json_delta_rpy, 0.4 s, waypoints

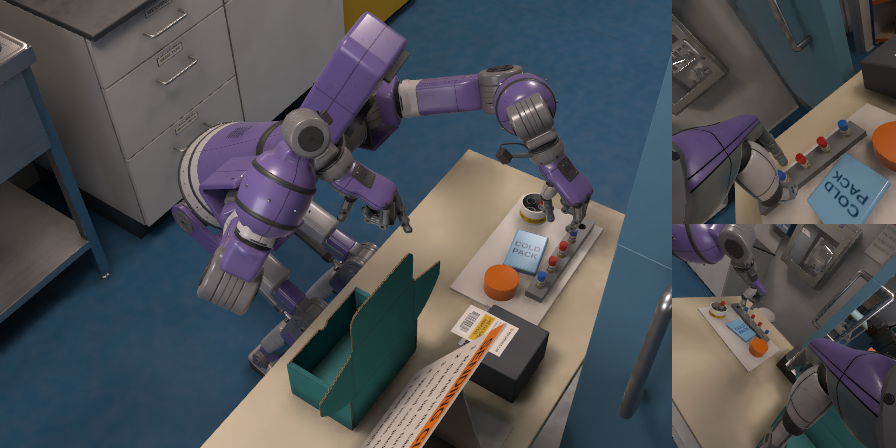R 449 -204 210, 0 0 -100, 94 34 0, 72, tips 15 -12 123, 16 106 124, 6 44 74, -10 40 66. L 673 86 86, -1 0 -100, -100 9 1, 13, tips 15 -27 124, 15 -67 126, 6 -43 73, -10 -40 66. Base. Camera 1036 -1003 1275, -44 52 -73, 80 60 -6

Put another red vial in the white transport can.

{"right": {"position": {"x": 0.2, "y": 0.2, "z": 0.2}, "thumb": {"thumb_x": -0.2, "thumb_y": 0.2, "thumb_z": 0.1}, "index": {"index_x": 0.2, "index_y": 0.1, "index_z": 0.4}, "middle": {"middle_x": 0.0, "middle_y": 0.0, "middle_z": -0.1}, "ring": {"ring_x": 0.0, "ring_y": 0.0, "ring_z": -0.1}}, "left": {"position": {"x": 21.7, "y": -23.0, "z": -2.1}, "rotation": {"roll": -0.1, "pitch": -0.6, "yaw": 0.0}, "thumb": {"thumb_x": 0.1, "thumb_y": 0.2, "thumb_z": 0.0}, "index": {"index_x": -0.1, "index_y": 0.3, "index_z": 0.0}, "middle": {"middle_x": -0.3, "middle_y": -0.3, "middle_z": 1.2}, "ring": {"ring_x": 0.0, "ring_y": -0.2, "ring_z": 0.4}}, "base": {"forward": -0.2, "left": 0.0, "turn_left": 0.0}}
